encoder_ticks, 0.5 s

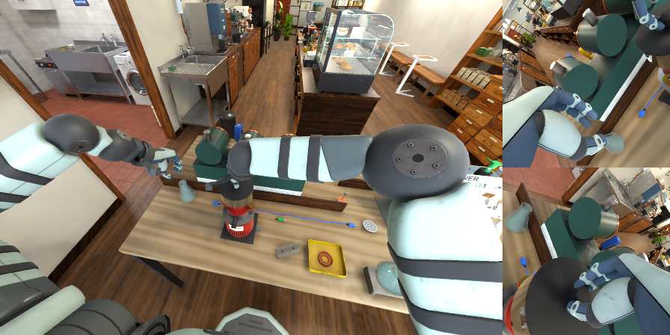R joints 128 -9 65 89 51 0 -12, 490 135 1119, 2 -1 -100, 91 42 1, 16, tips 12 24 104, 20 51 105, 5 53 105, -8 36 47. L joints 138 74 65 117 73 -2 -56, 463 333 1158, -1 0 -100, -98 18 1, 20, tips 13 -23 104, 20 -55 105, 5 -55 105, -8 -34 55. Torso joints 827. Base. Head 10 45. Camera 135 17 1563, 69 12 -71, 17 -98 0
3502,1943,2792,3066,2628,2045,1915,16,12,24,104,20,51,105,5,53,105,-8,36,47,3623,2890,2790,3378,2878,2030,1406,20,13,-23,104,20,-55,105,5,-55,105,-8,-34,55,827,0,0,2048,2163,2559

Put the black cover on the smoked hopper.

3496,1942,2788,3069,2624,2053,1917,1,14,48,95,18,41,101,5,40,100,-8,36,47,3622,2890,2790,3377,2877,2030,1406,20,13,-23,104,19,-56,105,5,-56,105,-8,-34,55,827,0,0,2048,2163,2559
